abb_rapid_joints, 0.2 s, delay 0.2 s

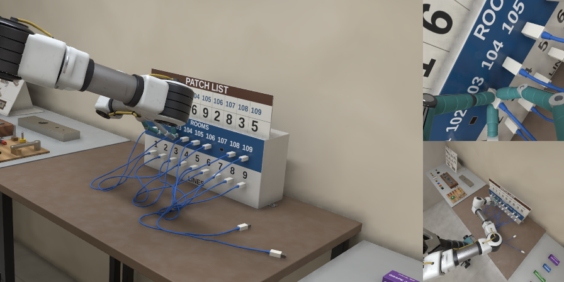R joints 72 24 -98 103 17 -78 -85, 714 11 158, 78 -1 -62, -62 1 -78, 6, tips 0 -5 196, 11 5 198, -11 5 198. Torso joints 452. Base. Camera -512 -1253 646, 72 64 -28, 68 -73 7
MoveAbsJ [71.6,23.7,-98.4,102.7,16.7,-77.6,-85.4], vmax, fine, tool0;
g_MoveTo 6.1;
Set_thumb [0.0,-4.9,196.3];
Set_index [10.5,4.7,197.7];
Set_middle [-10.9,5.0,197.6];
Set_torso [452.0];
Set_base [0.0,0.0,0.0];

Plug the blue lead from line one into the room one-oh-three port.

MoveAbsJ [73.2,29.3,-98.3,112.8,17.6,-82.2,-84.4], vmax, fine, tool0;
g_MoveTo 9.5;
Set_thumb [0.0,-6.3,196.5];
Set_index [11.6,5.2,197.8];
Set_middle [-13.1,6.3,198.0];
Set_base [-0.3,0.0,0.0];
